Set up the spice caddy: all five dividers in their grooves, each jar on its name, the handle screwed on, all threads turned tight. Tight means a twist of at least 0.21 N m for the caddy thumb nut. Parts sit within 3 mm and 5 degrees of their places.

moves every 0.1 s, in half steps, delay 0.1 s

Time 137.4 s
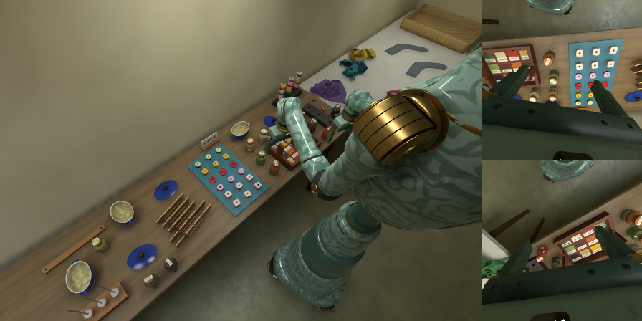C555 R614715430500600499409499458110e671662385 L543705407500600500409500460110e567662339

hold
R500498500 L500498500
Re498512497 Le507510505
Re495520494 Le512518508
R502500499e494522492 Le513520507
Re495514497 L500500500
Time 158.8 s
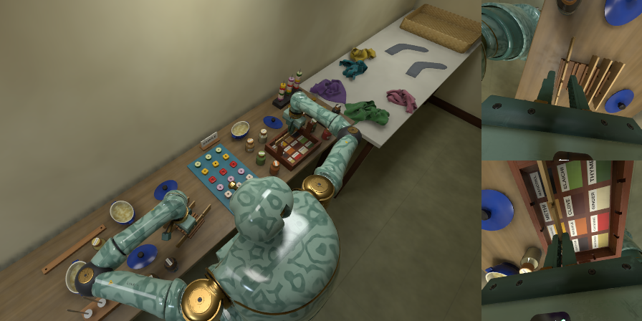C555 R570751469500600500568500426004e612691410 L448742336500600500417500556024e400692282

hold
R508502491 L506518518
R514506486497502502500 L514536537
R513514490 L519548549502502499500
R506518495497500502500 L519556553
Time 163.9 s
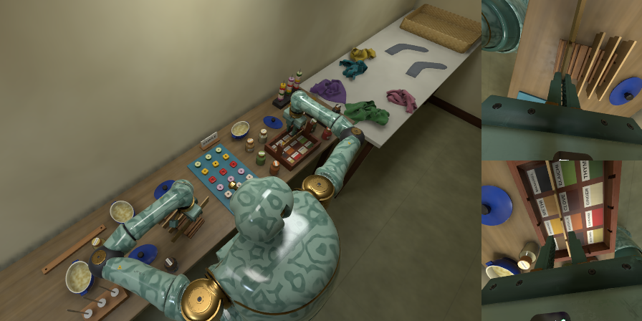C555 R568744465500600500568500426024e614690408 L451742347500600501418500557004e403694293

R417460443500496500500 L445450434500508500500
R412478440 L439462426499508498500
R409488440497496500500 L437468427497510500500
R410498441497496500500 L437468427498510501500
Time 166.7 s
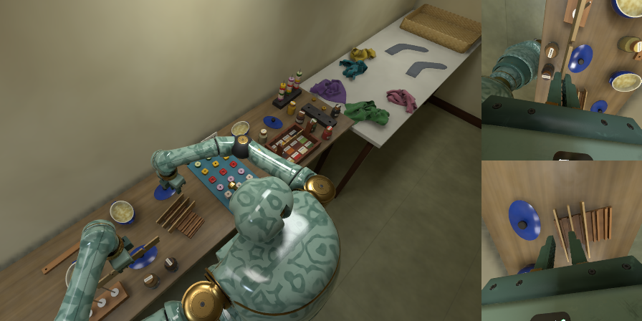C555 R431742374501600501582499443024e501686388 L411715299500600500432500574004e407683231

hold
hold
hold
hold
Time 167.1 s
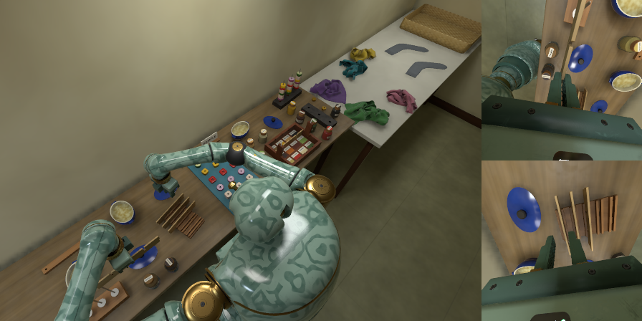C555 R428742373500600500582500443024e500687387 L411715299500600500432500574004e407684231

R500500500
R498518497
R493548488500498500500
R489572483
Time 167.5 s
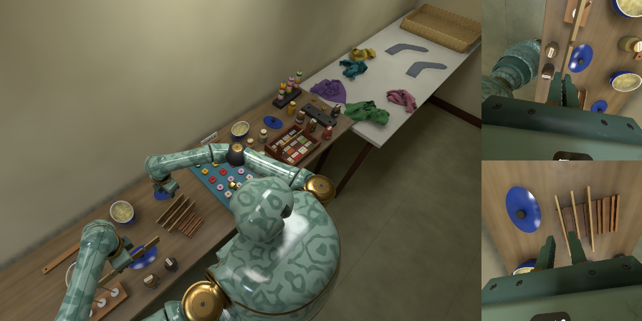C555 R428747372500600500582500443024e499690385 L411715299500600500432500574004e407684231

R490582485
R494576489501500502500
R498566494
R500546500
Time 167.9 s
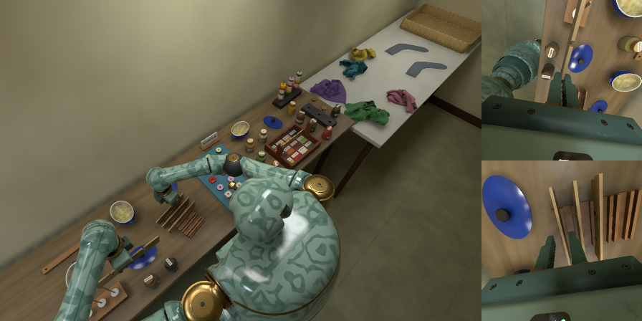C555 R426762369500600501583500444024e497698381 L411715299500600500432500574004e407684231

hold
R502502499
hold
hold
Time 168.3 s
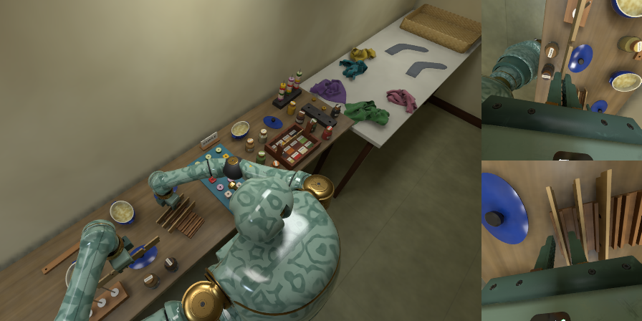C555 R426766369500600501583500444024e497701380 L411715299500600500432500574004e407684231

R500498500500500500476
hold
hold
hold
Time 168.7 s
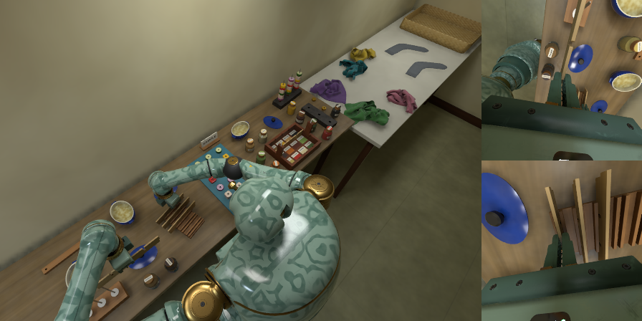C555 R426766369500600501583500444004e497701380 L411715299500600500432500574004e407684231

R500480500
R500446500
R503416500
R506398501500498500500e504438518
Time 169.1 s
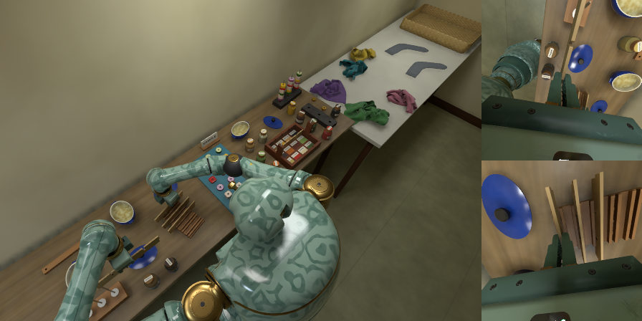C555 R426758369500600501583501444004e497698381 L411715299500600500432500574004e407684231

R520400509500494500500e516438533 L514500512
R546416522500484500500e537450560 L538502531
R571440538499476498500e554464577 L559504552
R588466547499470498500 L572506565
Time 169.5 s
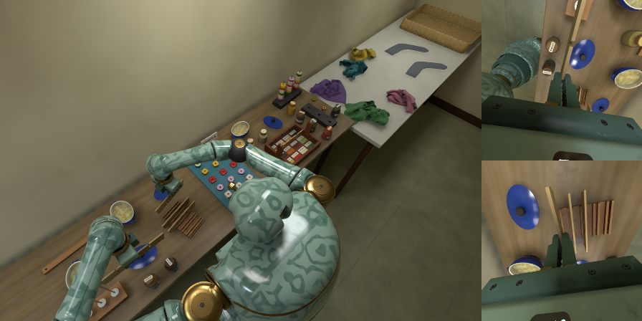C555 R435737374499600501588502453004e505684394 L418715305500600500432500574004e404682238

R597482551499468498500 L576506567
R599488551499466498500 L578506566502502499500
R601490550499466496500 L579506568e486490605
R601492550499466496500 L579506568e495494613
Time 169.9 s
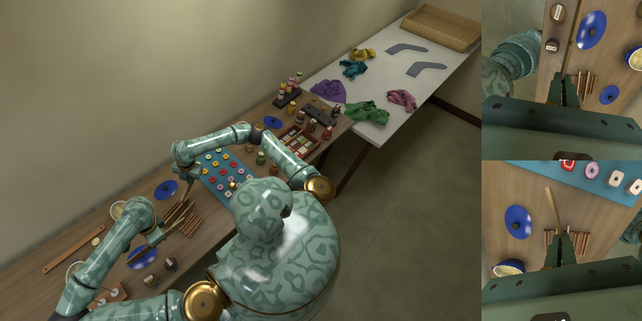C555 R453734384498600501596502474004e519684408 L432717318500600500433500574004e400680254

R599492551499466498500 L579508568
R599490551499466498500 L579508568
R601490550500466497500 L579506568
R601490550500466497500 L577506569
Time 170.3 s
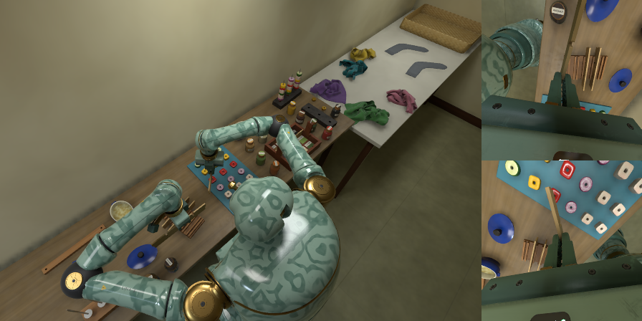C555 R474732395499600500600501499004e540685420 L450719333500600499433500574004e401677279

R601490550500466497500 L579506570e538500605
R598492550500466497500 L577506569
R598490550499466498500 L577508569
R601490550499466498500 L577508569503500500500
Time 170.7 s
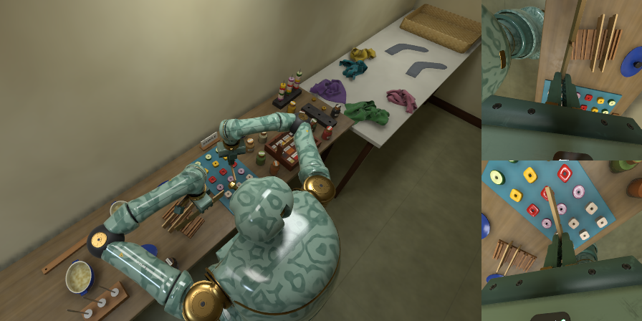C555 R496730406499600500597501525004e563686424 L467720349500600499433501574004e409676302

R601490550500466497500 L577506569
R600490549500466497500 L577506569e568506576
R598490550500466500500 L577506569e572512571
R599490551500466500500 L579508570e578512566
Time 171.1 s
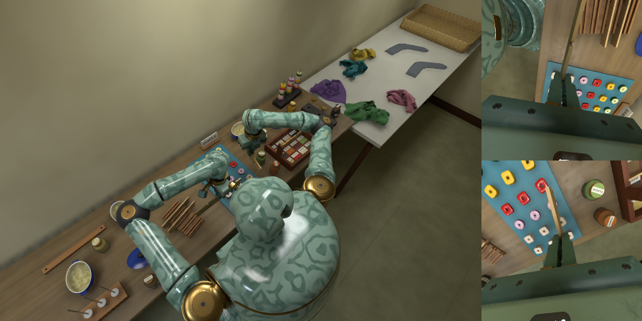C555 R520727419499600500586501551004e591689421 L486722366500600499433500574004e428676325

R593490546500470497500 L572508565e573510554
R579492539500474497500 L558504554e562508540
R551494526499482498500 L539502536
R522498511 L515500516
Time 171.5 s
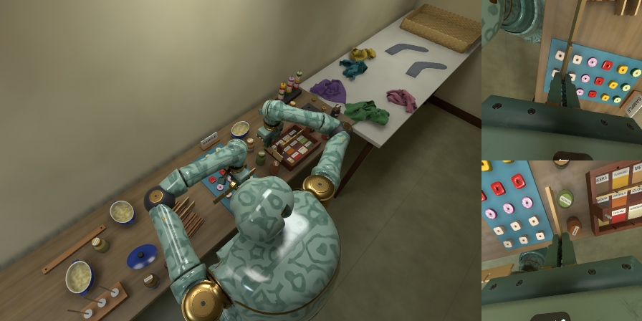C555 R537725428500600499574501567004e606689414 L499724377500600499433500574004e442677334

R504498502502498499500 L501500504
R499498498
hold
hold
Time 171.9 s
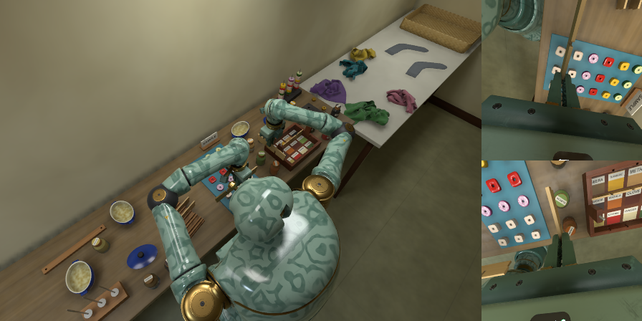C555 R537725428500600500574500568004e606689414 L499724378500600500433500574004e442677335

hold
R499500498
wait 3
B500497500
B500493500
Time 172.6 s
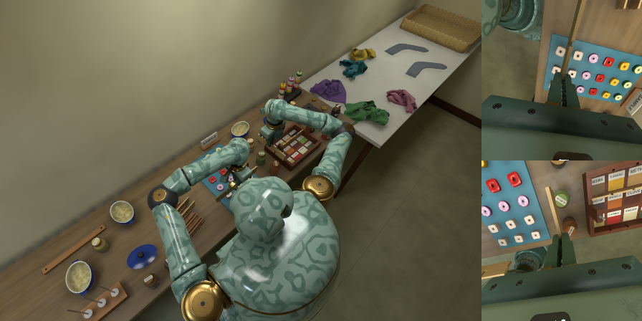C555 R537725428500600500574500568004e606689414 L499724378500600500433500574004e442677335

B500488500
B500483500
B500478500
B500474500
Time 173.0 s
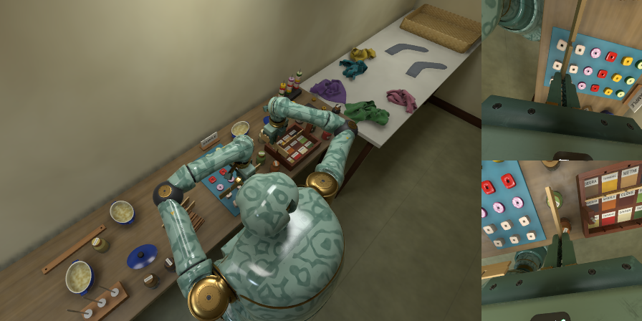C555 R543725433500600500574500568004e612689419 L504724383500600500433500574004e448677340

B500470500
B500465501
B500461501
B500459500
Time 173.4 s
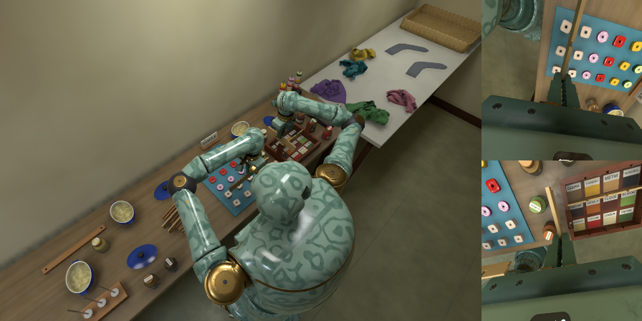C555 R554725443500600500574500568004e623689429 L516724393500600500433500574004e459677350

B500456500
B501454500
B501452500
B500450500
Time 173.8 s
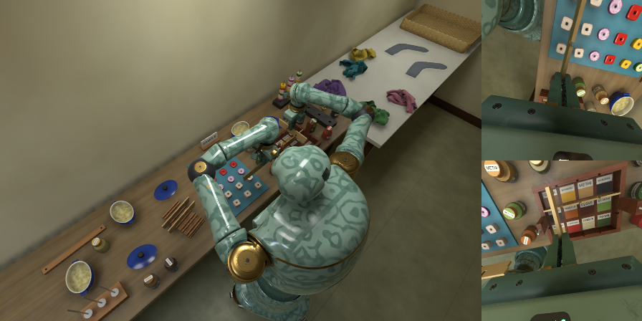C555 R569725457500600500574500568004e638689443 L530724407500600500433500574004e474677363

R502500499 B500449500
B500448500
B500448501
B500449501
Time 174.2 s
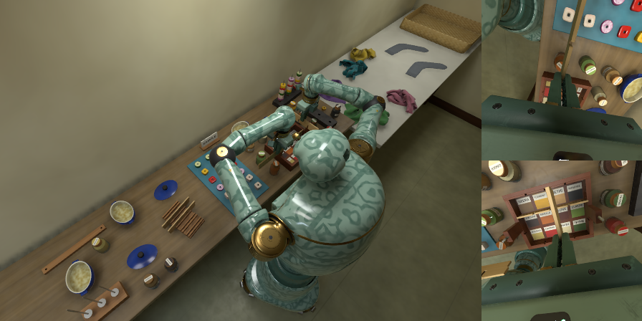C555 R584725470500600500574500568004e651689454 L546724420500600500433500574004e487677375

B500450500
B500452500
B500454500
B500456500
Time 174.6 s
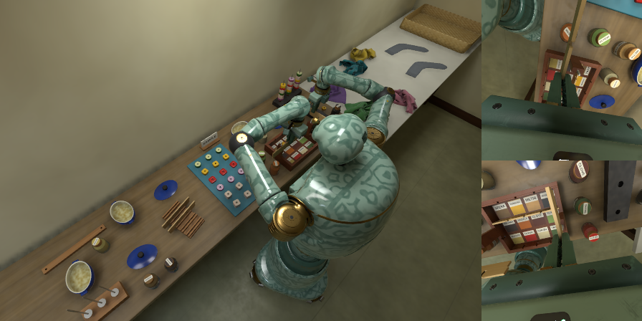C555 R602726487500600500573500568004e671689473 L564724437500600500432500574004e507677393

B500459500
B500462500
B500466500
B500469500
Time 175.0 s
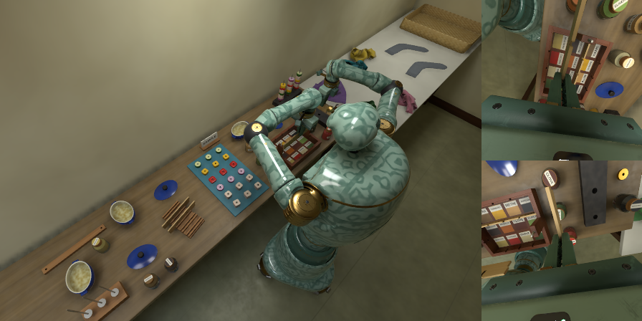C555 R613726497500600500573500568004e680689482 L575724447500600500433500574004e517677402

B501474500
B501478500
B500483500
B500488501
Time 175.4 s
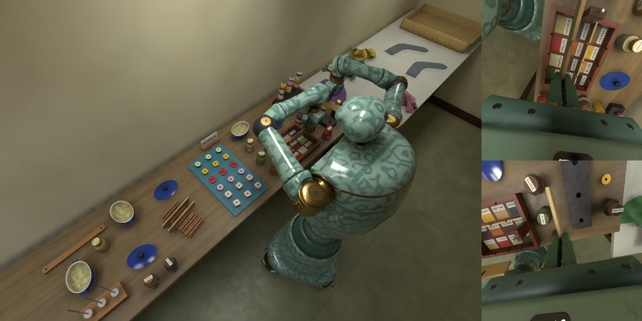C555 R621726505500600500573500568004e689689490 L583724455500600500433500574004e525677410

B500493500
hold
hold
hold
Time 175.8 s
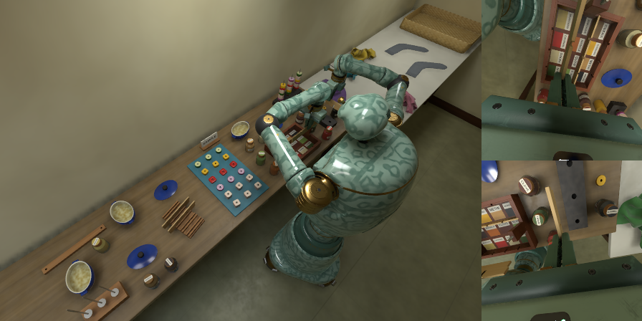C555 R623726506500600500573500568004e692689492 L585724456500600500432500574004e528677413

hold
hold
L487522510
L476550519
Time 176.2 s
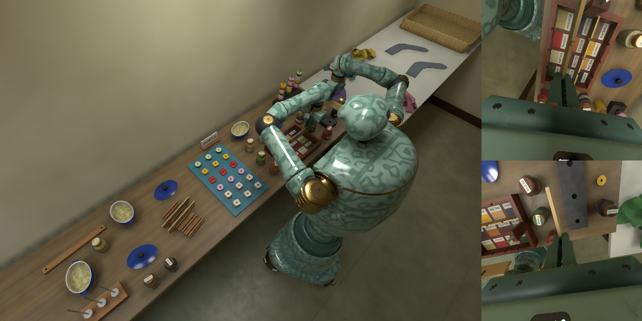C555 R623725506500600500573500568004e692689492 L584725456500600500433500574004e528677412

L483576514
L495590504
L502582499503502500500e499568498
L503564498
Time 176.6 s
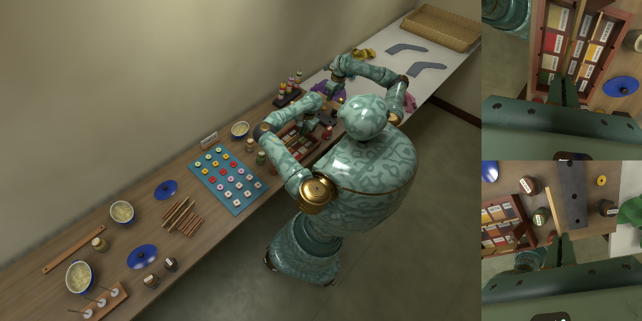C555 R623725506500600500573500568004e692689492 L581744459500600500433500574004e526693413

L500536497
hold
L502500499
hold
hold
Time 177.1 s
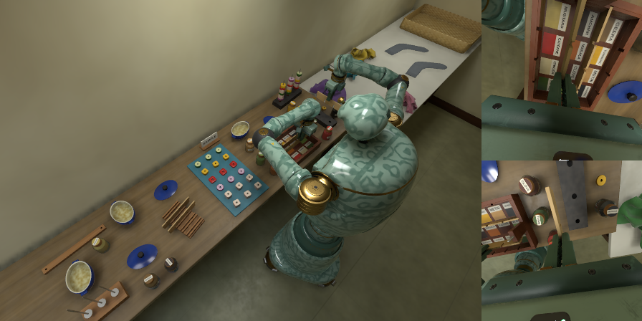C555 R623725506500600500573500568004e692689492 L581749459500600500433500574004e526696412

L500498500
L500496500
hold
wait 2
L499512498500500497500
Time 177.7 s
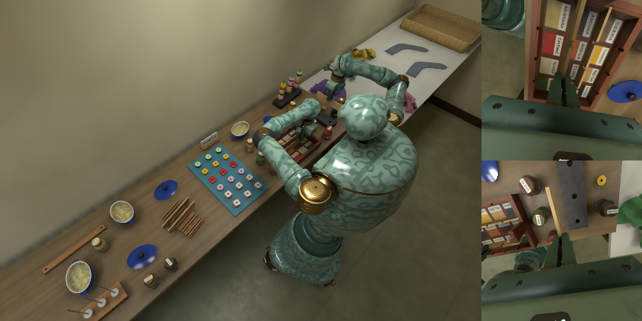C555 R623725506500600500573500568004e692689492 L581749459500600500433500574004e526696412

L497524500502498496500
L497526500505498496500
L499520498505500496500
L499512496
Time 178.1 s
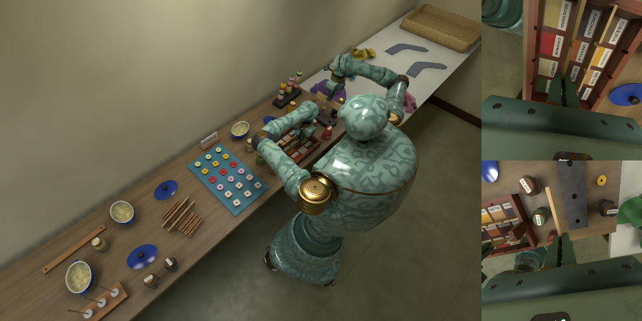C555 R623726506500600500573500568004e692689492 L581753459502600502432500574004e525700411

L498506497
L496502495
L496502495
L498506497497500502500
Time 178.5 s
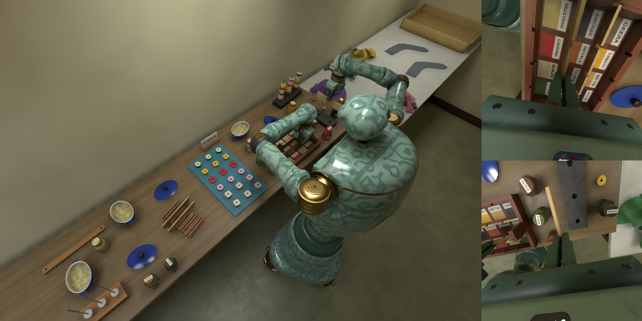C555 R623725506500600500573500568004e692689492 L580755459503600503432500574004e524702410

L500510500494500505500
L500514500495500507500
L502516499
L502516499498500501500
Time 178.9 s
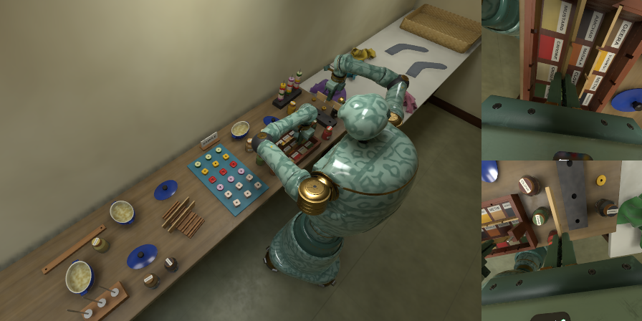C555 R623726506500600500573500568004e692689492 L580758459500600500432500574004e526703411

L502514499
L502508499
L502502496
L503502495
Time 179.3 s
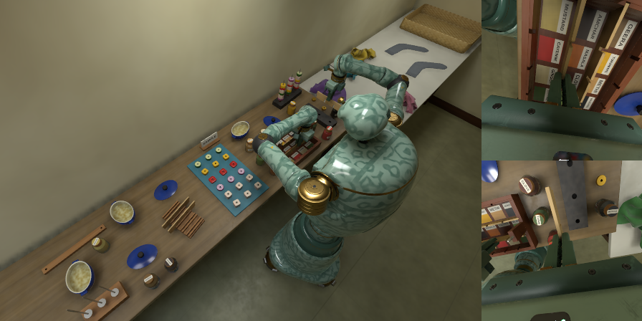C555 R623725506500600500573500568004e692689492 L580760458500600499432500574004e527704411

L503502495
L503502495
L505500493
hold
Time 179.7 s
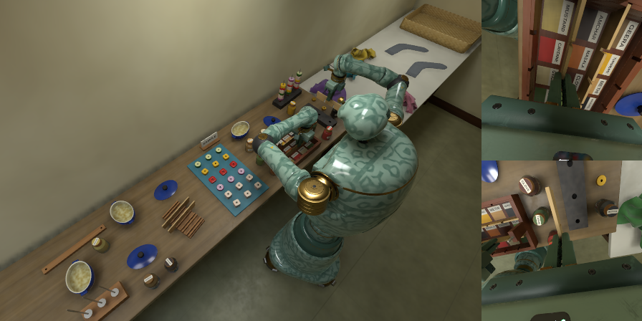C555 R623726506500600500573500568004e692689492 L581761458499600499432500574004e527704411

L505500493
L505500496
hold
L501500502
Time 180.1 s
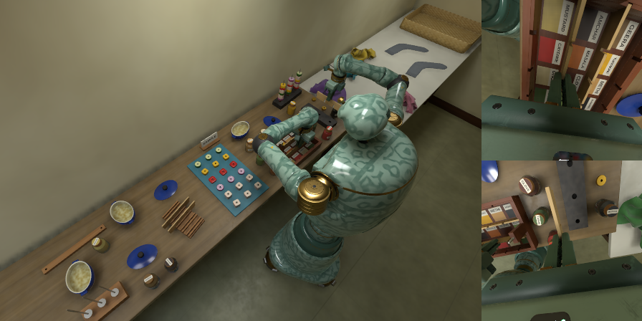C555 R623726506500600500573500568004e692689492 L581761457499600499432500574004e527704411

L499500506500500500500
L499500506
L499502506
L500508503
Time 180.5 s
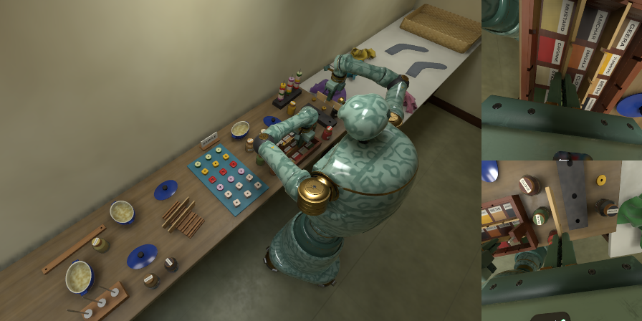C555 R623725506500600500573500568004e692689492 L581761458499600499432500574004e528704411

L498514501
L498518501
L498518501
L497512500
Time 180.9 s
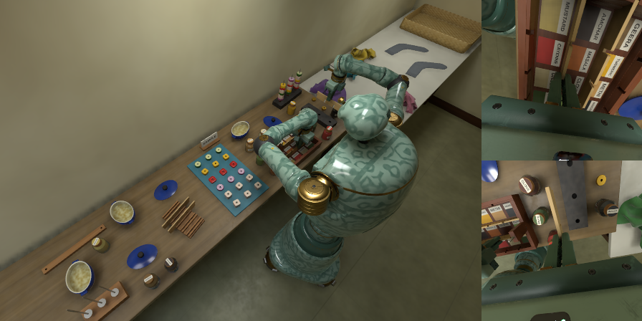C555 R623725506500600500573500568004e692689492 L581764458499600499432500574004e528706411

hold
hold
L497502500500500500520
hold
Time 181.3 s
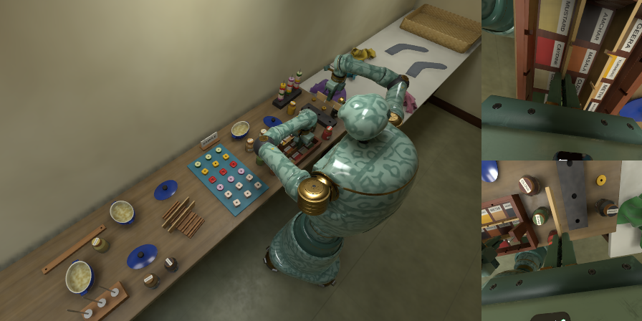C555 R623725506500600500573500568004e692689492 L581765458499600499432500574004e528707411

hold
L502498499
L502480499
L500448500e495470507
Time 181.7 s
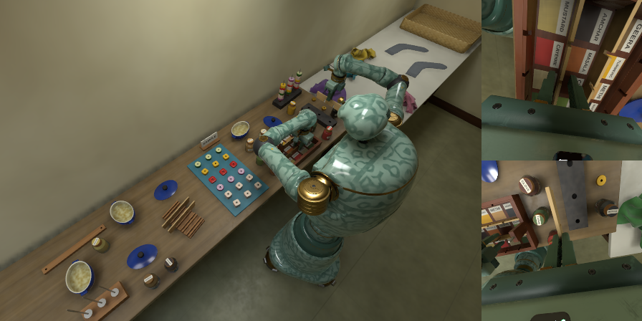C555 R623726506500600500573500568004e692689492 L581765458499600499432500574024e528707411

L495422497e489450506
L489406493e484434502
L474406483500498500500e470430491
L451418467e452438474
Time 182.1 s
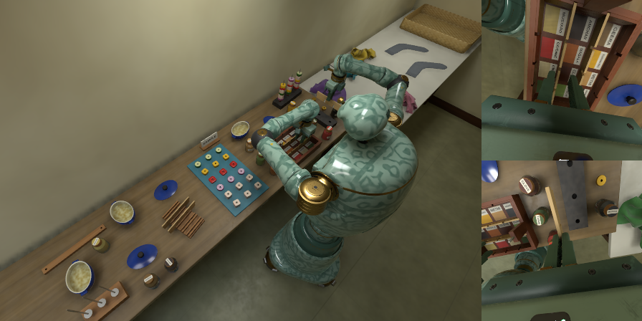C555 R623725506500600500573500568004e692689492 L579747457500600500432500574024e525697412

L432436457498496501500e439452459
L421454448
L417470443497496500500
L413484442497496500500
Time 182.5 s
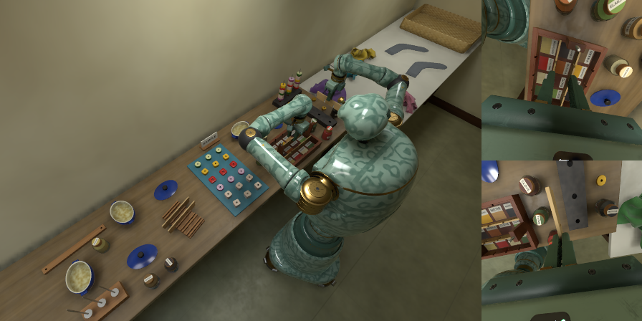C555 R623725506500600500573500568004e692689492 L564734447499600500431500572024e512686403

L412494440498496501500e434500423
L412500440500496500500e434514414
L410504438499496498500
L409508440497496500500
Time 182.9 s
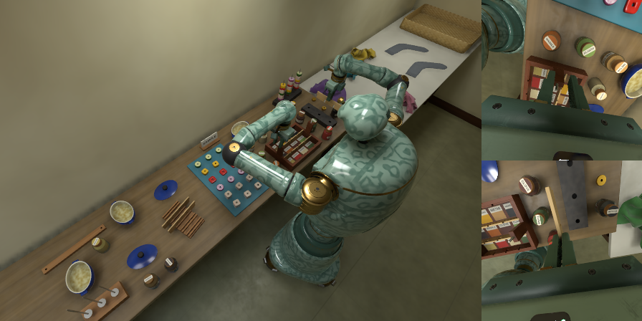C555 R623726506500600500573500568004e692689492 L542733433500600500428500570024e494686380

L412506440498496501500
L412506440498496501500
L410506438498496501500
L409508440498496501500e483520404
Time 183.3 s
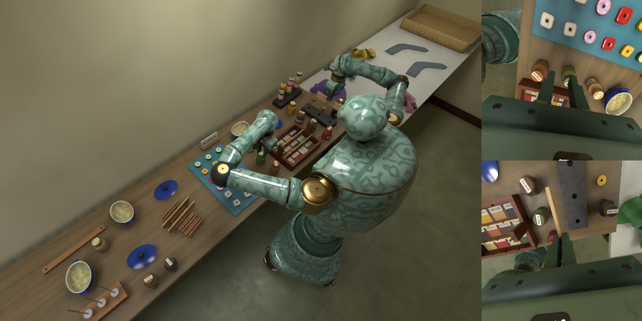C555 R623725506500600500573500568004e692689492 L525734421500600500427500568024e487688364

L410508441497496500500
L412506440497496500500
L412506440500496500500
L410506441500496500500
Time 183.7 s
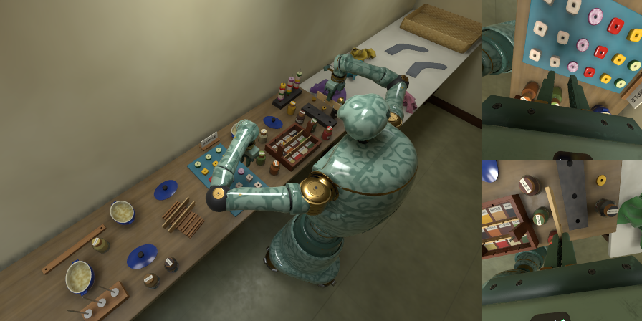C555 R623725506500600500573500568004e692689492 L506735408500600500425501566024e485691343

L410506441498496501500
L413506442498496501500
L412506440500496503500
L410504441500496503500
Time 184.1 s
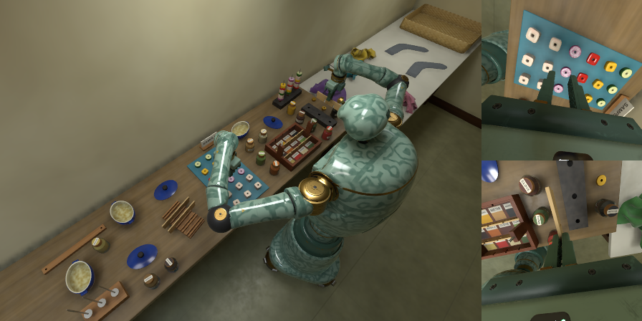C555 R623725506500600500573500568004e692689492 L486737395501600500423501563024e487692326

L411504443500496500500
L411506443500496500500
L413506442498496501500
L413504442498496501500
